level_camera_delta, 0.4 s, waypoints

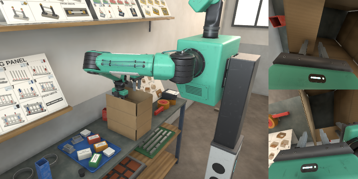R 21 520 1268, -3 100 2, -62 0 -79, 43. L -94 620 1198, 0 100 0, 79 0 -62, 35. Base. Camera 1619, 0 39 92, 100 -1 0

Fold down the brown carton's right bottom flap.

R534492424517499523536 L500502499500500500501 B500500500
